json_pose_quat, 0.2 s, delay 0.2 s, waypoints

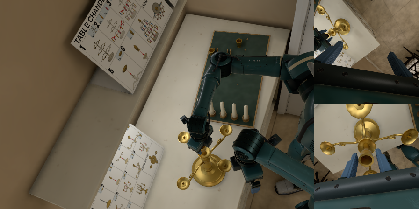R 497 -113 293, 1 -1 -100, -76 -65 0, 43. L 398 122 582, 0 0 -100, 0 100 0, 110. Base. Camera 525 443 1626, 7 -52 -85, -95 22 -21
{"right": {"position": [0.497, -0.113, 0.293], "rotation": [0.002, 0.910, -0.416, 0.005], "gripper": 0.043}, "left": {"position": [0.398, 0.122, 0.582], "rotation": [0.000, -0.001, 1.000, 0.000], "gripper": 0.110}, "base": [0.000, 0.000, 0.000]}

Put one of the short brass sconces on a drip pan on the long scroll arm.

{"right": {"position": [0.497, -0.113, 0.308], "rotation": [0.003, 0.910, -0.415, 0.005]}}
